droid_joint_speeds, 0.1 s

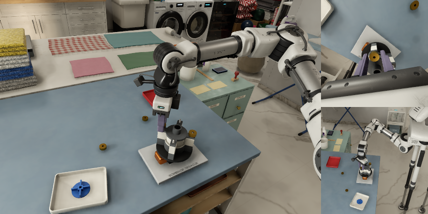R joints 29 108 -88 115 -72 84 33, 619 218 144, 0 0 -100, 79 -61 0, 33. Torso joints 678. Base. Camera 189 476 582, 70 -40 -60, -45 -89 7

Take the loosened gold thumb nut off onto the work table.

[-0.03, -0.19, 0.09, 0.00, -0.15, 0.19, 1.90, 1.00, 0.008, 0.000, 0.000, 0.00]
